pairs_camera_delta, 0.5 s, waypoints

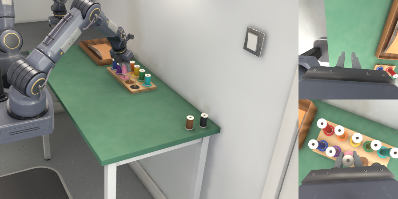R -118 -157 1879, 17 65 74, 83 31 -47, 28. L -457 -313 1935, -6 88 48, 88 -18 44, 20. Base. Camera 1617, 6 -87 -48

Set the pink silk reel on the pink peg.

R: position x=-1 y=+18 z=+10 grip=-5 | L: position x=+0 y=+0 z=+0 | base forward=+0 left=-1 turn_left=+0.0
